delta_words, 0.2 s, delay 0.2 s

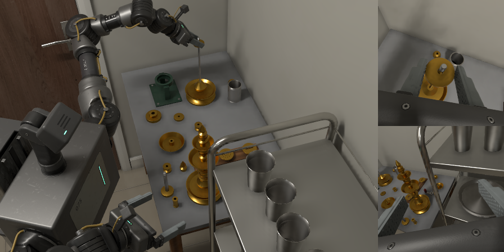R -104 903 546, 69 35 64, 69 -5 -72, 110. L -15 1052 1405, 67 68 29, 40 0 -92, 43. Base. Camera 2112, -4 74 67, 100 5 0

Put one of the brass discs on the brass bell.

R away 1 L down 92 tipaway 0 close 10 B500500500
